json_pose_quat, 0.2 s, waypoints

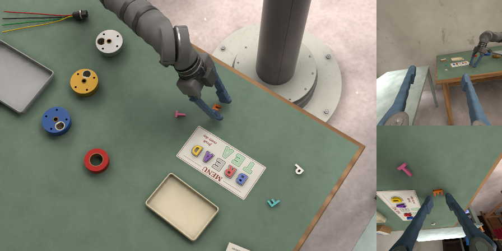R 395 -377 848, 31 32 -89, -71 70 0, 35. L 415 105 1029, 56 -83 -7, -80 -51 -32, 124. Camera 1026 -619 2265, -39 10 -91, 33 94 -4
{"right": {"position": [0.395, -0.377, 0.848], "rotation": [0.212, -0.375, 0.898, 0.090], "gripper": 0.035}, "left": {"position": [0.415, 0.105, 1.029], "rotation": [0.219, 0.583, -0.442, 0.646], "gripper": 0.124}}

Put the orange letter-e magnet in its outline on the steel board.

{"right": {"position": [0.395, -0.377, 0.837], "rotation": [0.212, -0.376, 0.898, 0.089]}}
